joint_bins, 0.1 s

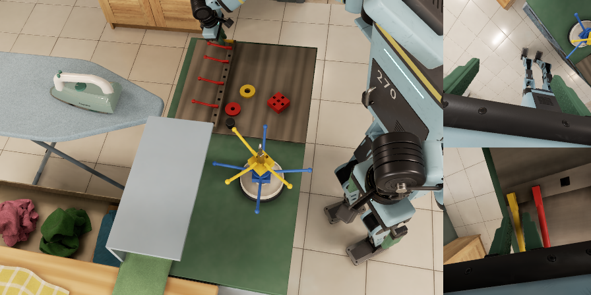R joints 94 66 -118 55 102 -80 23, 366 -651 44, -30 -3 -95, 56 80 -20, 18. L joints -12 145 39 83 140 -99 27, 401 312 519, 0 0 -100, 0 -100 0, 110. Torso joints 515. Base. Camera 698 519 1323, -10 -49 -87, -93 37 -10

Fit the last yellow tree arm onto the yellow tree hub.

128 128 128 128 128 128 128 0 128 128 128 128 128 128 128 255 128 128 128 128
